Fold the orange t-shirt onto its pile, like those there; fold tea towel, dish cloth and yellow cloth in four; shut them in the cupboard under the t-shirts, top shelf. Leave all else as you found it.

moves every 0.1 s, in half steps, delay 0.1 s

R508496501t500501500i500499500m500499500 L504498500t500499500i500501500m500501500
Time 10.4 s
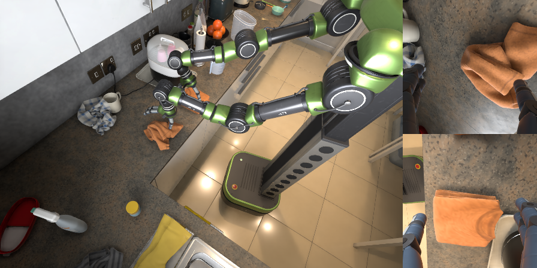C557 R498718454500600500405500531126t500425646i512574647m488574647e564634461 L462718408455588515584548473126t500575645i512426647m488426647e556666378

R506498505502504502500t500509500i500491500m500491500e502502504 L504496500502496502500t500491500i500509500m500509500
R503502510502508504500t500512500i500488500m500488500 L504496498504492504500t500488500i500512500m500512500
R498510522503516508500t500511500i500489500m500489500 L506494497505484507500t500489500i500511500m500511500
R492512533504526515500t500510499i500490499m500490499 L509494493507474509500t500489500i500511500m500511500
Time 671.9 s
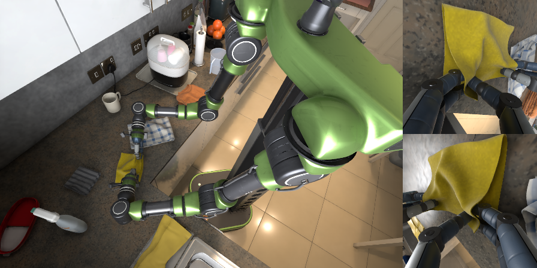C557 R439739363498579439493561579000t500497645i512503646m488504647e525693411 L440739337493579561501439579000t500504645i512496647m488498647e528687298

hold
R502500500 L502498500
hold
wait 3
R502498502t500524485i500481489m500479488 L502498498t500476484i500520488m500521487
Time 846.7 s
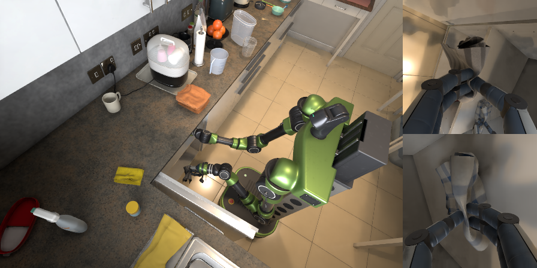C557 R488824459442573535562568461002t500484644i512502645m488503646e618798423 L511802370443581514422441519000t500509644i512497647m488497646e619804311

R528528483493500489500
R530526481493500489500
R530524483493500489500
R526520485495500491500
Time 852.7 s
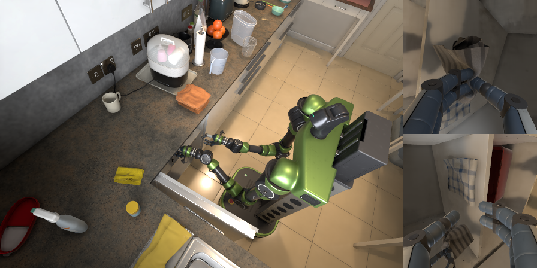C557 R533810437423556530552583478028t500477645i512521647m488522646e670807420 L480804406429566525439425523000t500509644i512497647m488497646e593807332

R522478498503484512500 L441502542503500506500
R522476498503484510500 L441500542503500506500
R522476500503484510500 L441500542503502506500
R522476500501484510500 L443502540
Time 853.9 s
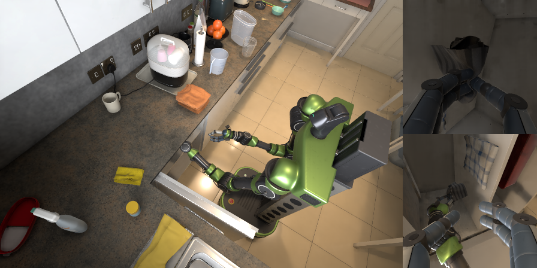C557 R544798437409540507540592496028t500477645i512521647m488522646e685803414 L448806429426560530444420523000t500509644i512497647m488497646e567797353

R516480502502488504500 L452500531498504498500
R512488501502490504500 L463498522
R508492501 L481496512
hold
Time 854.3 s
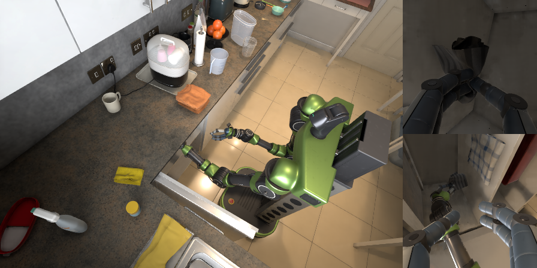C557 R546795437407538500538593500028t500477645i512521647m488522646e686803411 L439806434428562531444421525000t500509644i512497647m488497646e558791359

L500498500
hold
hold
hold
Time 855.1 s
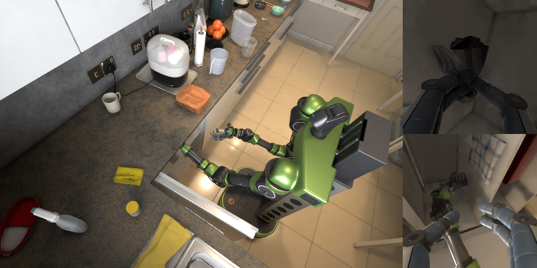C557 R546795437407537500537593500028t500477645i512521647m488522646e686803410 L439806434428562531444421525000t500508644i512497647m488497646e557790359

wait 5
L502502498
L504508496500502498500
L509516495
L513520491
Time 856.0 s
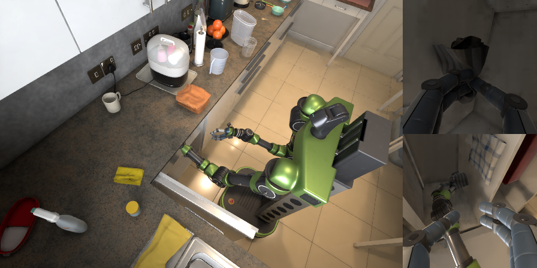C557 R546795437407537500537593500028t500477645i512521647m488522646e686803410 L439807434428562532443422525000t500508644i512497647m488497646e557790359

L517522492500500498500
L519520490498500496500
L521518490
L521518488498502496500
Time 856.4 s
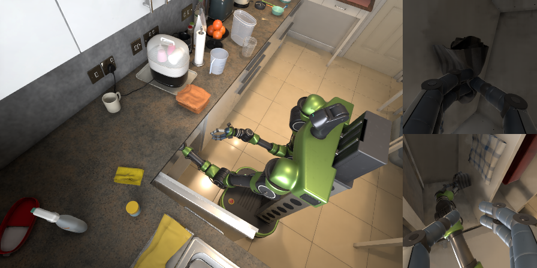C557 R546795437407537500537593500028t500477645i512521647m488522646e686803410 L442811433429563531442423526000t500508644i512497647m488497646e559792358

L524518486498502496500
L524514486498500496500
L524514486498500496500
L524514486498500496500
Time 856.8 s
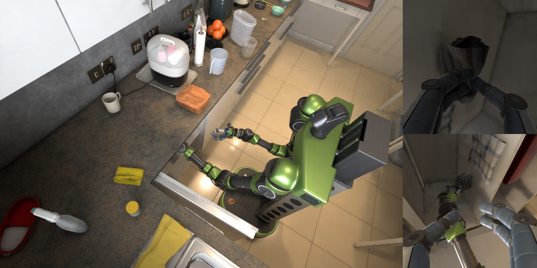C557 R546795437407537500537593500028t500477645i512521647m488522646e686803410 L446815430431566531440425527000t500508644i512497647m488497646e562794355

L524514486498502496500
L524518486496502496500
L524516486496500496500
L524516486497500494500
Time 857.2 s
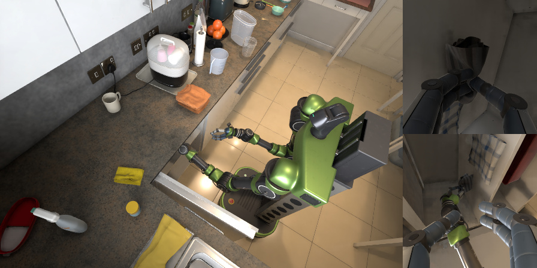C557 R546795437407537500537593500028t500477645i512521647m488522646e686803410 L450818428433568531438427528000t500508644i512497647m488497646e565797353

L526514487
L523514488498502496500
L526516487498502496500
L524516486498500496500
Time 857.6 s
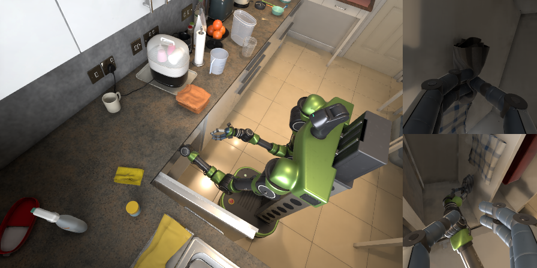C557 R546795437407537500537593500028t500477645i512521647m488522646e686803410 L454821426435570530436429530000t500508644i512497647m488497646e568798351

L524516486498500496500
L524516486498500496500
L526514487497502494500
L526514487
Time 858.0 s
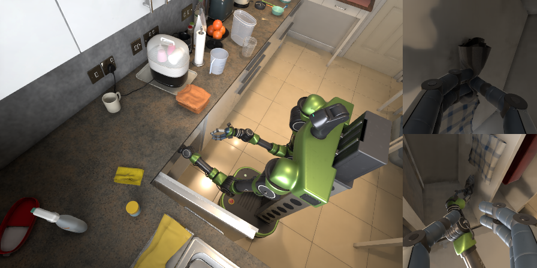C557 R546795437407537500537593500028t500477645i512521647m488522646e686803410 L458824424438572529434431530000t500508644i512497647m488497646e572800348

L526514487497502494500
L524516486
L524514486499500494500
L526514487497500494500
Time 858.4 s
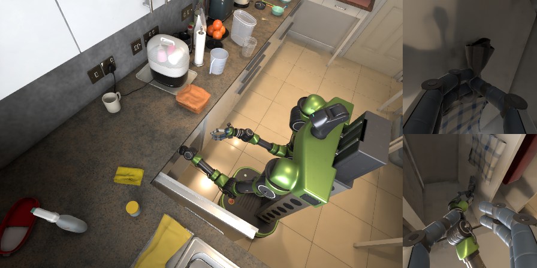C557 R546795437407537500537593500028t500477645i512521647m488522646e686803410 L463827421440575529432434532000t500508644i512497647m488497646e575802346

L525514489
L526514487496502496500
L524514486498502496500
L524512486499502494500
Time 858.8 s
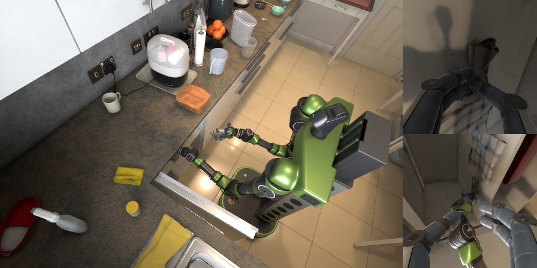C557 R546795437407537500537593500028t500477645i512521647m488522646e686803410 L467830419443577527430437534000t500508644i512497647m488497646e578803344

L524514485
L526514485496500496500
L521510488
L517506492498500498500
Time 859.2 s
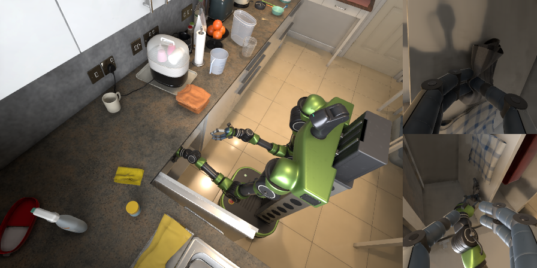C557 R546795437407537500537593500028t500477645i512521647m488522646e686803410 L471833417445579527429439535000t500508644i512497647m488497646e581804341

hold
hold
hold
L504498496
L511498493502500502500
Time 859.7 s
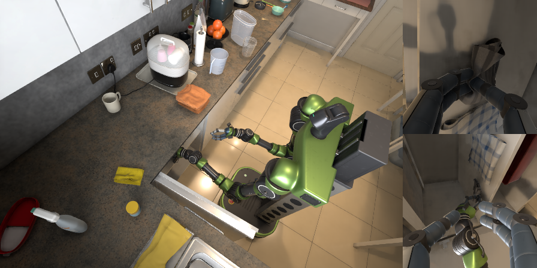C557 R546795437407537500537593500028t500477645i512521647m488522646e686803410 L473833416446580526428440535000t500508644i512497647m488497646e582804340

L519500490503500506500
L523500488503498508500
L528502487503498508500
L528502485505498509500
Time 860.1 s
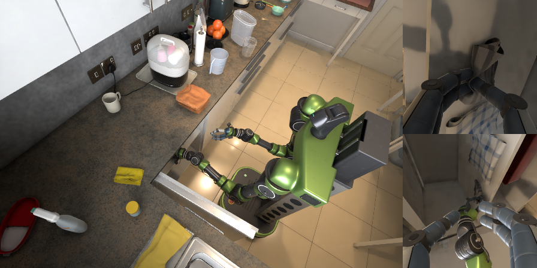C557 R546795437407537500537593500028t500477645i512521647m488522646e686803410 L476833414443578527430437534000t500508644i512497647m488497646e585805338

L528502485505498509500
L528502485505498509500
L528502487505498511500
L528504485505500513500
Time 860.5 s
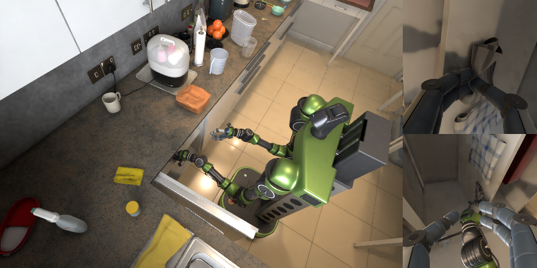C557 R546795437407537500537593500028t500477645i512521647m488522646e686803410 L480834412439574529433432531000t500508644i512497647m488497646e590806334

L526506485505500513500
L528506485507500513500
L528506485506500515500
L528506487508500517500
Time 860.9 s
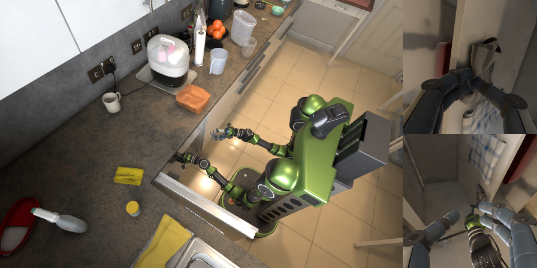C557 R546795437407537500537593500028t500477645i512521647m488522646e686803410 L485835409433568531438427528000t500508644i512497647m488497646e596807329

L528508485508500517500
L528506487508500517500
L523506488506500515500
L517502494505500511500
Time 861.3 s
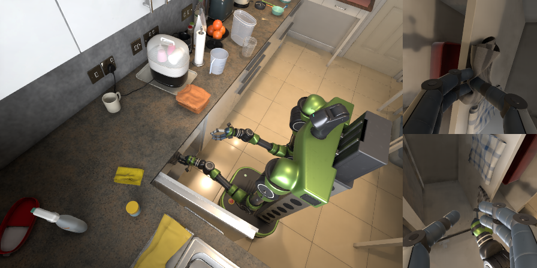C557 R546795437407537500537593500028t500477645i512521647m488522646e686803410 L490836407427559534446419525000t500508644i512497647m488497646e601807324

L510500497
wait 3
Lt500479487i500518489m500517490
Lt500494496i500502496m500501497
Lt500513501i500482500m500482500
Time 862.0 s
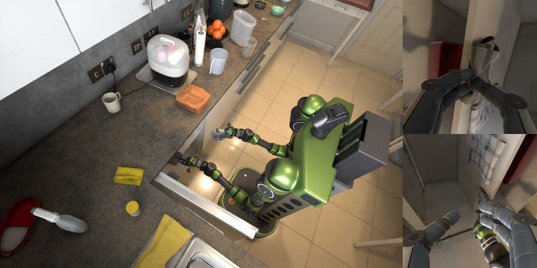C557 R546795437407537500537593500028t500477645i512521647m488522646e686803410 L491836406425556535449417523000t500508644i512497647m488497646e603807323

Lt500521502i500478500m500477501
Lt500524503i500475501m500477501
Lt500512501i500486500m500487500
Li500495500m500495500
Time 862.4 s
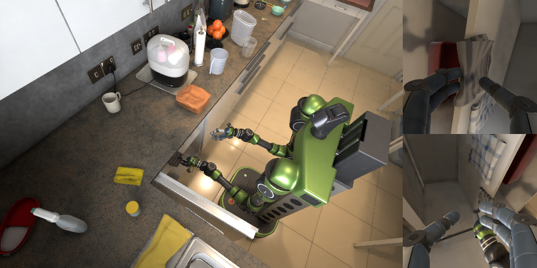C557 R546795437407537500537593500028t500477645i512521647m488522646e686803410 L491836406425556535449417523032t500526645i512477646m488476646e603807323

Lt500499500
Lm500501500
hold
L500496498
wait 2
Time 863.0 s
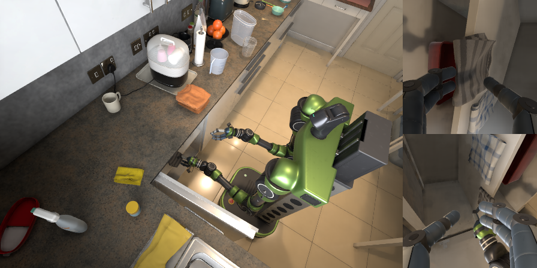C557 R546795437407537500537593500028t500477645i512521647m488522646e686803410 L491836406425556535449417523040t500529645i512472646m488472646e603807323

L502496500
hold
hold
hold
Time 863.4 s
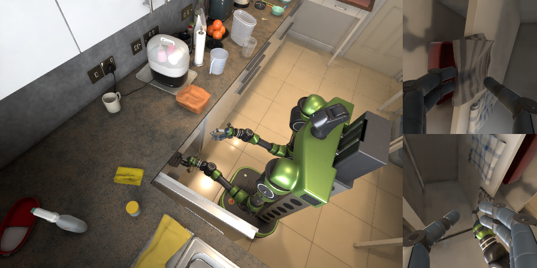C557 R546795437407537500537593500028t500477645i512521647m488522646e686803410 L491836406425556535449417523040t500529645i512472646m488472646e603807323

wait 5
L500500498502500502500
L502502498502502504500
L502508496502502504500
L504512496503502506500
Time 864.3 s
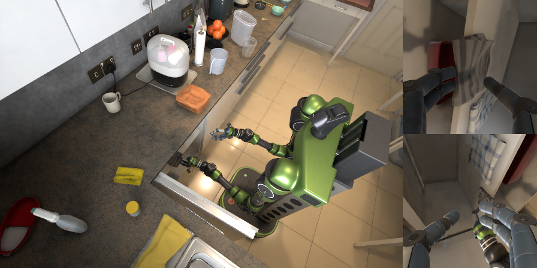C557 R546795437407537500537593500028t500477645i512521647m488522646e686803410 L491836406424555535450416523040t500529645i512472646m488472646e603807323

L505514494503502506500
L504512496503502508500
L502510498503502508500
L498508500503502508500
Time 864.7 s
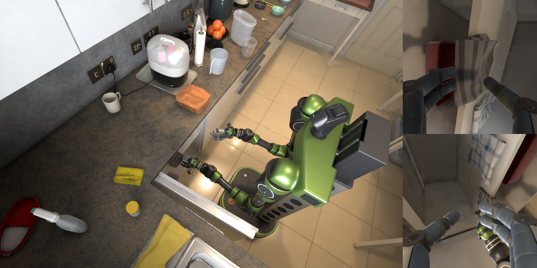C557 R546795437407537500537593500028t500477645i512521647m488522646e686803410 L492839405423551537454414522040t500529645i512472646m488472646e604807322

L494506501503502506500
L490502501503502506500
L488500503505502507500
L488498503503502506500
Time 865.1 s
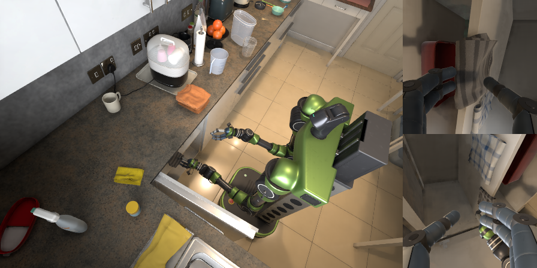C557 R546795437407537500537593500028t500477645i512521647m488522646e686803410 L491840406421547539458412521040t500529645i512472646m488472646e603807323

L490498503503502506500
L492498503
hold
hold
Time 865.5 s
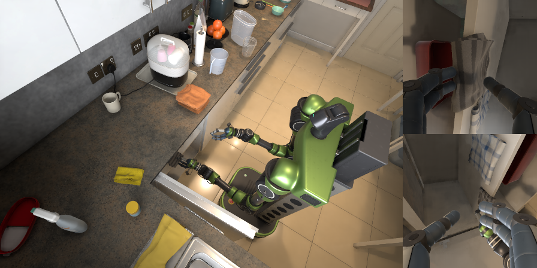C557 R546795437407537500537593500028t500477645i512521647m488522646e686803410 L488840407420544541461410520040t500529645i512472646m488472646e601807324

hold
L502498498t500496500i500503500m500503500
Lt500495500i500504500m500504500
L504496498t500495500i500504500m500504500
Lt500495500i500504500m500504500
L504496498t500495500i500504500m500504500
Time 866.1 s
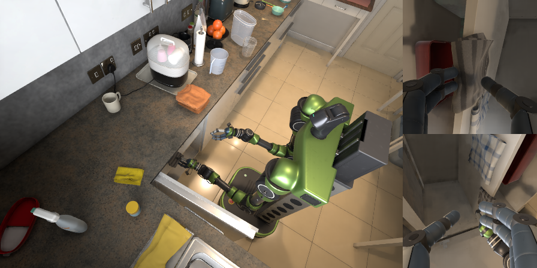C557 R546795437407537500537593500028t500477645i512521647m488522646e686803410 L489839406420544541461410520032t500525645i512475646m488475646e601807324

Lt500495500i500504500m500504500
L502498498t500495500i500504500m500504500
L502496498t500495500i500504500m500504500
L502496496t500495500i500504500m500504500
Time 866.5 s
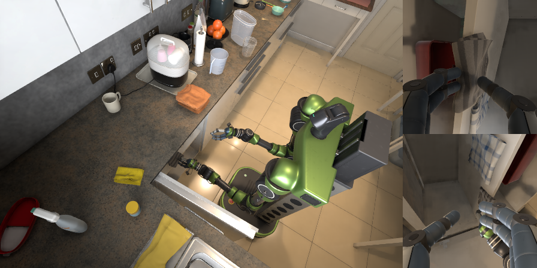C557 R546795437407537500537593500028t500477645i512521647m488522646e686803410 L489839406420544541461410520022t500519645i512480646m488480646e602807324

L504496496t500495500i500504500m500504500
Lt500495500i500504500m500504500
Lt500495500i500504500m500504500
L502496498t500495500i500504500m500504500
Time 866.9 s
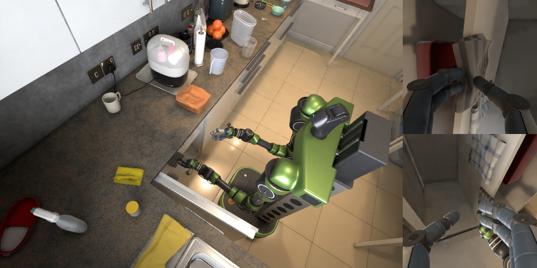C557 R546795437407537500537593500028t500477645i512521647m488522646e686803410 L489839406420544541461410520012t500513645i512484646m488484646e602807323

Lt500495500i500504500m500504500
L502496498t500495500i500504500m500505500
Lt500494500i500504500m500505500
Lt500494500i500505500m500505500
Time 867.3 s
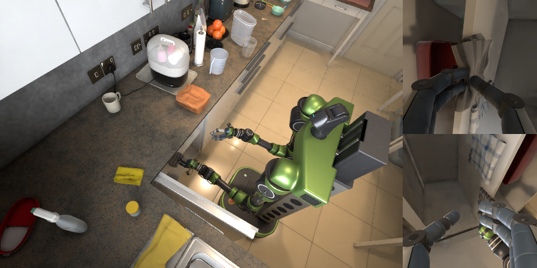C557 R546795437407537500537593500028t500477645i512521647m488522646e686803410 L490838406420544541461410520002t500508646i512488646m488488647e602807323

Li500505500m500506500
Lt500497499i500506500m500507499
Li500507499m500508498
Li500508498m500509498
Li500509498
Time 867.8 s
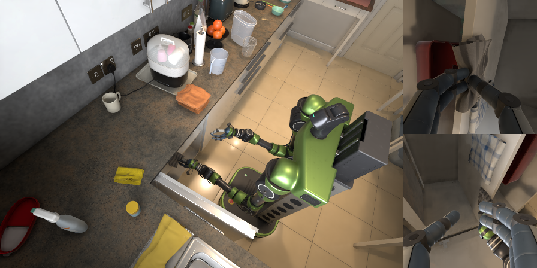C557 R546795437407537500537593500028t500477645i512521647m488522646e686803410 L490838406420544541461410520000t500507647i512491648m488491648e603807323

Lt500494497i500504498m500504498
Lt500483491i500512494m500512494
Lt500472484i500520489m500520489
Lt500467479i500526486m500526486
Lt500467479
Lm500525486
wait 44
L502498498t500473483i500521489m500520489
L504496498t500492493i500505495m500504495
L506494499t500512498i500489499m500488499
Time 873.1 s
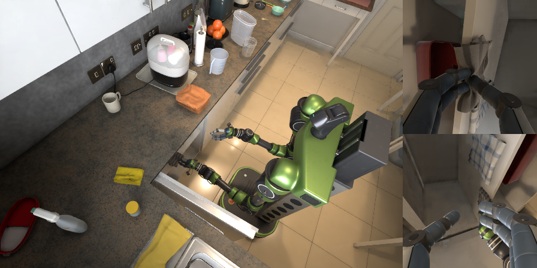C557 R546795437407537500537593500028t500477645i512521647m488522646e686803410 L490838406420544541461410520000t500506647i512493647m488493647e603807323

L506494497t500519499i500484499m500483499
L504494496t500521501i500482501m500482501
L504494496t500511501i500490501m500490501
L504492496t500503500m500497500
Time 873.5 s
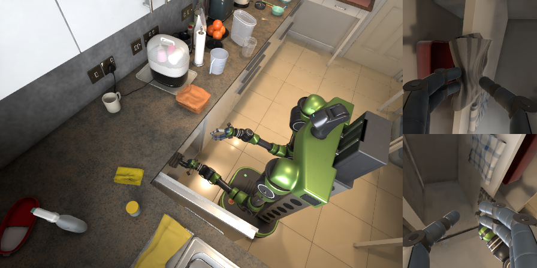C557 R546795437407537500537593500028t500477645i512521647m488522646e686803410 L490838405420544541461410520030t500525645i512477646m488477646e603807322

L506494497
L506494497
L504494496i500501500
L504494496
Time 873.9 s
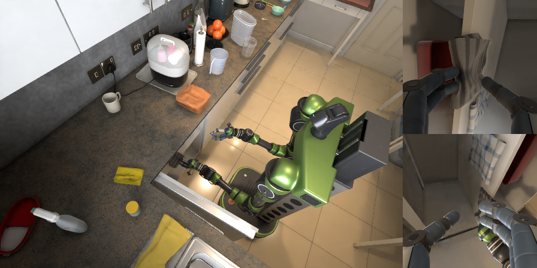C557 R546795437407537500537593500028t500477645i512521647m488522646e686803410 L491837405420544541461410520033t500526645i512475647m488476646e604807322

L504494498
hold
L502496498
hold
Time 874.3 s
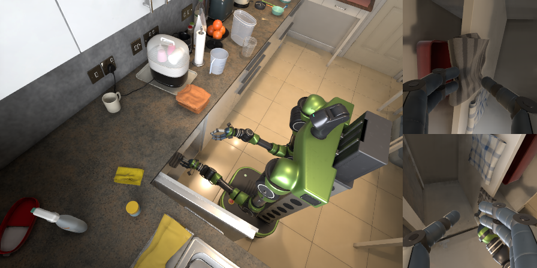C557 R546795437407537500537593500028t500477645i512521647m488522646e686803410 L492836404420544541461410520032t500526645i512476647m488476646e605807321

hold
L500498500
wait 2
L506496497498500496500
L511490493495498491500
L513480491494496485500
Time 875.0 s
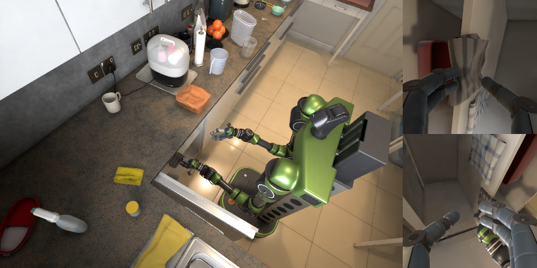C557 R546795437407537500537593500028t500477645i512521647m488522646e686803410 L492836404420545540460411520032t500526645i512476647m488476646e605807321

L513470493492492481500
L506464499490490479500
L498466504490488477500
L489470507488488477500
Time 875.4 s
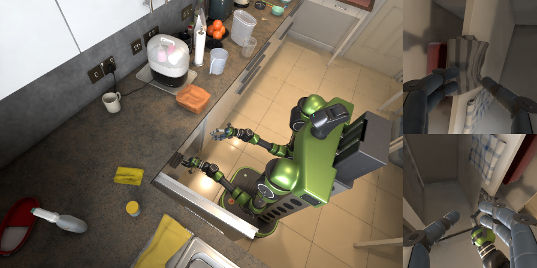C557 R546795437407537500537593500028t500477645i512521647m488522646e686803410 L494831403424556534449417522032t500526645i512476647m488476646e606807319

L485474508489490475500
L483478510487492472500
L481480512487496470500
L476484514489500471500
